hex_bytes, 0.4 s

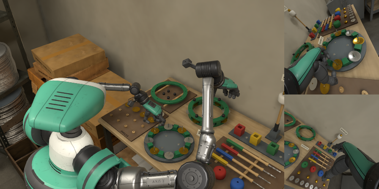R 240 690 856, 0 100 0, 73 0 68, 96, tips 15 -12 123, 21 106 124, 4 106 125, -13 107 122, -28 104 102. L -3 1055 1133, -2 99 -10, -92 2 38, 32, tips 16 -15 108, 16 -79 109, 6 -43 74, -10 -40 66, -22 -39 60. Base. Camera 1107, -4 60 80, 100 6 0

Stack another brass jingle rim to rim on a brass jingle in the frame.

8008008008008008000008008008008008008008008008008008008008008008006509037657D47707FDAB6800800800800800800800800800800800800800800800800800800
